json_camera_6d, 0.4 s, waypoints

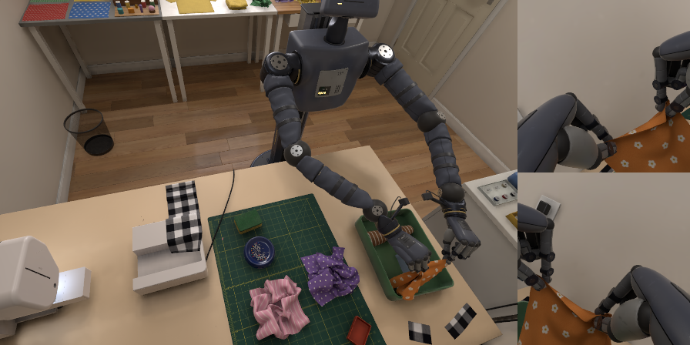R 504 296 789, 43 83 36, 37 20 -90, 0, tips 11 37 125, 17 50 125, 6 45 62, -10 43 56, -22 42 51. L 605 278 811, -25 94 21, -10 -25 96, 0, tips 17 -38 125, 17 -50 125, 6 -45 63, -10 -43 56, -22 -42 51. Base. Camera 1677, 8 -58 -81
{"right": {"position": [0.504, 0.296, 0.789], "rotation": [0.823, -0.523, 0.223, 0.374, 0.203, -0.905], "gripper": 0.000, "thumb": [0.011, 0.037, 0.125], "index": [0.017, 0.050, 0.125], "middle": [0.006, 0.045, 0.062], "ring": [-0.010, 0.043, 0.056], "little": [-0.022, 0.042, 0.051]}, "left": {"position": [0.605, 0.278, 0.811], "rotation": [-0.962, -0.222, -0.159, -0.102, -0.247, 0.964], "gripper": 0.000, "thumb": [0.017, -0.038, 0.125], "index": [0.017, -0.050, 0.125], "middle": [0.006, -0.045, 0.063], "ring": [-0.010, -0.043, 0.056], "little": [-0.022, -0.042, 0.051]}, "base": [0.000, 0.000, 0.000]}

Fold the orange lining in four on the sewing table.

{"right": {"position": [0.500, 0.288, 0.802], "rotation": [0.826, -0.522, 0.211, 0.378, 0.237, -0.895], "gripper": 0.000, "thumb": [0.016, 0.053, 0.120], "index": [0.019, 0.037, 0.120], "middle": [0.006, 0.044, 0.063], "ring": [-0.010, 0.043, 0.055], "little": [-0.022, 0.042, 0.052]}, "left": {"position": [0.601, 0.270, 0.823], "rotation": [-0.959, -0.224, -0.172, -0.107, -0.275, 0.955], "gripper": 0.000, "thumb": [0.018, -0.063, 0.114], "index": [0.022, -0.026, 0.113], "middle": [0.006, -0.045, 0.063], "ring": [-0.011, -0.042, 0.056], "little": [-0.021, -0.041, 0.051]}, "base": [0.000, 0.000, 0.001]}
